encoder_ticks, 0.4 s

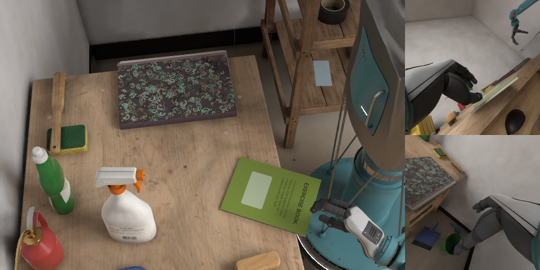R joints 79 88 -52 124 -102 76 -143, 446 -388 184, 0 0 -100, 100 0 0, 96, tips 15 -12 123, 21 106 124, 4 106 125. L joints -33 13 37 123 131 -61 -91, 312 290 45, 67 -57 -49, -38 30 -87, 26, tips 15 -26 124, 21 -67 125, 4 -67 126. Torso joints 275. Camera 589 775 1116, -3 -56 -83, -99 11 -4
2946,3050,1462,3458,889,2910,418,96,15,-12,123,21,106,124,4,106,125,1671,2199,2469,3449,3534,1352,1012,26,15,-26,124,21,-67,125,4,-67,126,275

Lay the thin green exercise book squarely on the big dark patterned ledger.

2946,3051,1462,3458,889,2910,418,96,15,-12,123,21,106,124,4,106,125,1804,2141,2390,3251,3587,1213,858,27,15,-26,125,21,-68,125,4,-68,126,275
